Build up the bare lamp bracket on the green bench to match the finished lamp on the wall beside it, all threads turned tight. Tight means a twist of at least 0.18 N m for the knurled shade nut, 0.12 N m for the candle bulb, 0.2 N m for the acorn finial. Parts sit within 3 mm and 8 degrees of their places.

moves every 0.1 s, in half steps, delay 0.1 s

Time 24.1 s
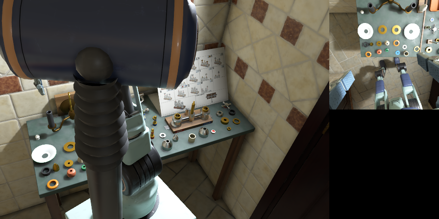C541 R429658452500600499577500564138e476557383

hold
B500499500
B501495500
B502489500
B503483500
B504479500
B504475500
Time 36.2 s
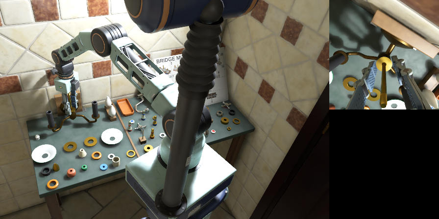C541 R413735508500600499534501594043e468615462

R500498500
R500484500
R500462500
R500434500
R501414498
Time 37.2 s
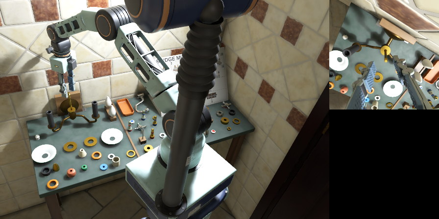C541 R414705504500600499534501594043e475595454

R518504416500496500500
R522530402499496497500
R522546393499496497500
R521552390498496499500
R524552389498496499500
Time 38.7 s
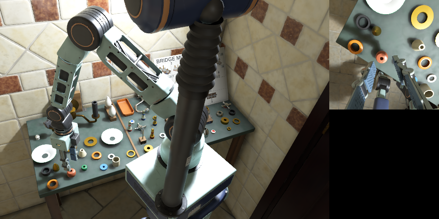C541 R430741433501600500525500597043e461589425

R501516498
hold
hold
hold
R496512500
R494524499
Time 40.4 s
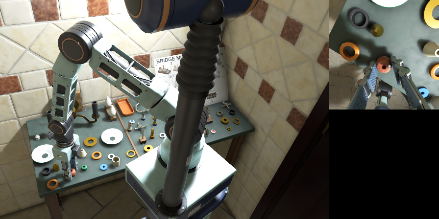C541 R429753432501600500525500597033e455599427

R498466508
R494448527
R489436551
R483430578500502500500
R481428593500504500500e543468538
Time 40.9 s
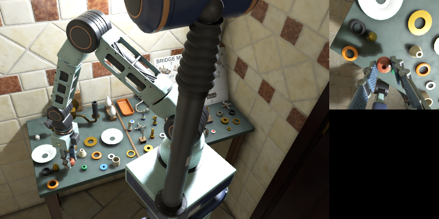C541 R427739443500600500525500597033e463590431

R480430599500504500500e538476538
R478430603500504500500e535482539
R477432604500504500500
R480434604500504500500
R480432604502504501500
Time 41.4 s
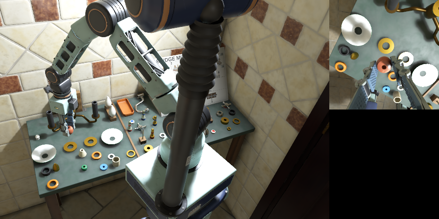C541 R421720470500600499529501596033e473585442

R479432601502504501500
R477432600500504500500
R478434598500504500500
R482446591502504501500
R483458582502504501500
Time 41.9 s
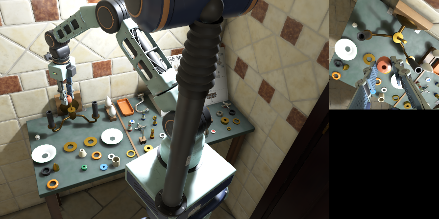C541 R415703497500600499532501595033e476589451

R485480567
R489498551
R495516529
R498522512
R498516503
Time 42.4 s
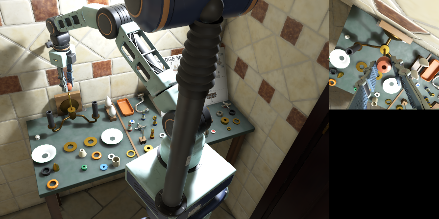C541 R413703508500600499534501594033e474597457

hold
hold
R501508498
R501518498
R501526498
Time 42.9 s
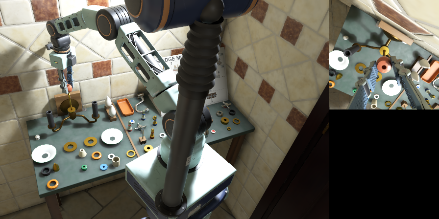C541 R413705508500600499533501594033e474598457

R500532500
R500544500
R500558500
R500566500
R500564500
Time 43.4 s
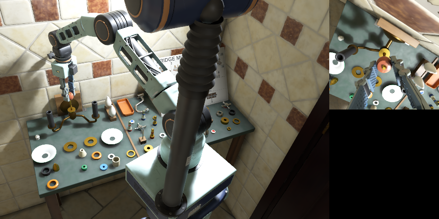C541 R413719508500600499533501594033e471605459

R500560500
R500554500
R500542500
R500526500
R500510500
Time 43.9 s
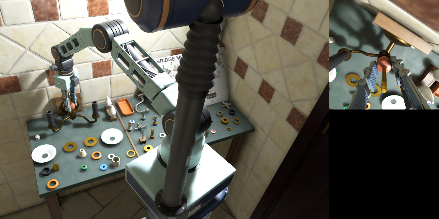C541 R413731508500600499533501594033e469612461

R500502500
R500500500500502500500
hold
hold
R500500500500500500510
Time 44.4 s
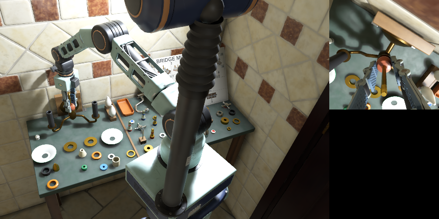C541 R413732508500600499534501594033e469612461

hold
hold
hold
R500496500
R500480500
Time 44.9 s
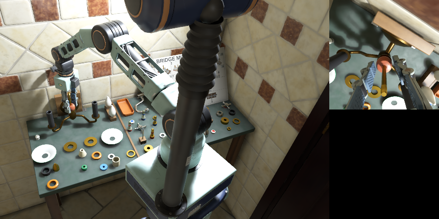C541 R413731508500600499534501594043e469612461

R500460500
R500430500
R503408499
R505404496
R510416487
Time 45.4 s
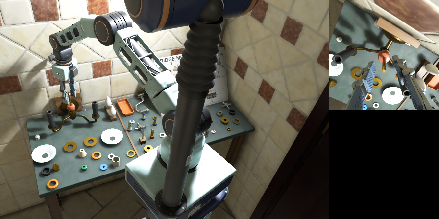C541 R414712508499600500534501594043e473601458

R521444468
R533474450501502498497
R550512429501504498500
R562540416498506499500
R566558409498506499500
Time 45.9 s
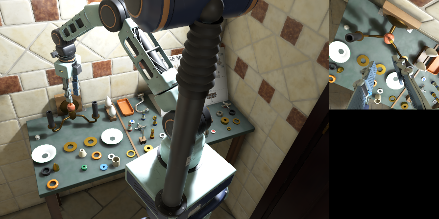C541 R424709493500600500537500593040e479585449

R567564407498506499500
R568564405498504499500
R568566405498504499500
R568566405498506499500
R566564409498506499500
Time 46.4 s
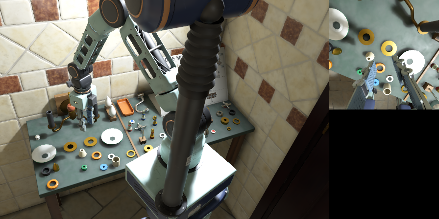C541 R442726468500600500542500591040e479580443

R565562410499506497500
R559556416501504498500
R551548428500504500500
R542540443
R529528461498502499500
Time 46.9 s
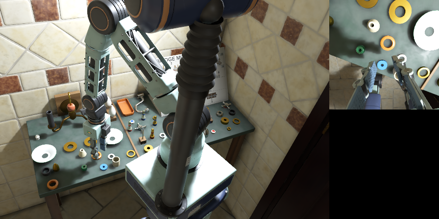C541 R457741447500600500545500589040e472584438

R519518474
R510508487
hold
hold
hold
R500514500
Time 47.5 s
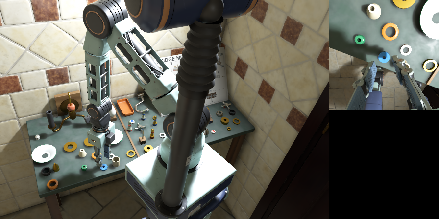C541 R460743444500600500546500589040e470586438

R500528500
R500540500
R499544502
R499536502
R500524500500500500486
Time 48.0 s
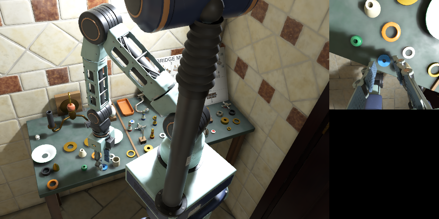C541 R460752444501600500546500589040e465595441

R500512500
R500506500
hold
hold
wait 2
R497486501
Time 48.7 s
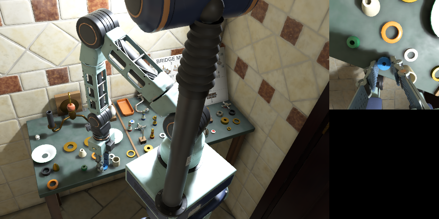C541 R460754444501600500546500589031e464596442

R495468504
R485450522
R472440541
R455436562
R445436577500498500500
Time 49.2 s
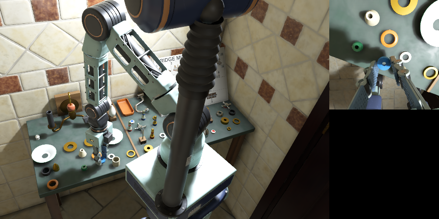C541 R456743450501600500546500589031e472586441

R438436584
R440438585
R440438585502498501500
R438438584
R438438584
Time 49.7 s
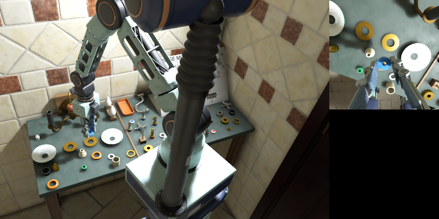C541 R439726472501600499544500590031e479582445

R438440584500498500500
R440440585
R440440585
R444446578
R449454570502498501500
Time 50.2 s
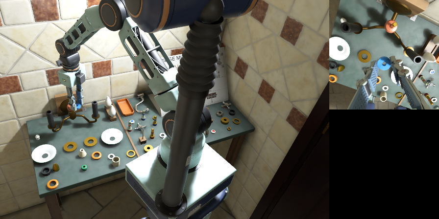C541 R423709495501600499543501590031e477589452

R457468559
R466480547
R478498531
R487510518
hold
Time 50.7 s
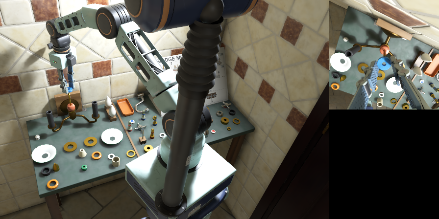C541 R413704507501600499542500591031e474598456

R499504502
hold
hold
hold
R500508500
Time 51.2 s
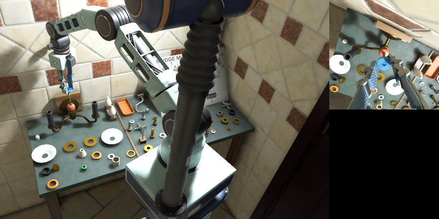C541 R413705508500600500542500591031e474598456

R500516500
R500526500
R500530500
R500544500
R500556500
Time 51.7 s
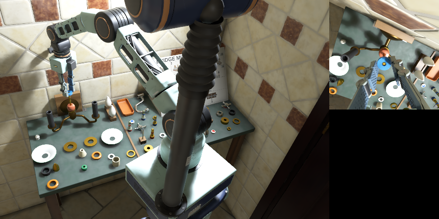C541 R413710508500600500542500591031e472602458

R500560500
R500554500
R500540500
R500528500
R500512500
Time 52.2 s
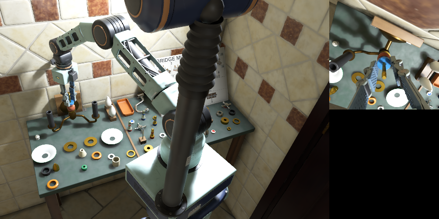C541 R413724508501600500542500591031e470608460

hold
hold
R500500500499500502510
R500500500499500502509
R500500500500500500500
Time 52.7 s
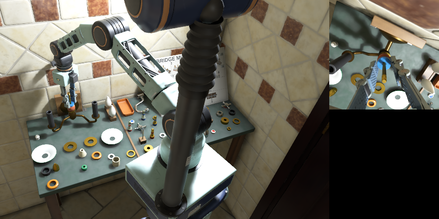C541 R413725508500600499542501591040e470608460

hold
R500498500
R502482501
R500462500
R500438500500506500500
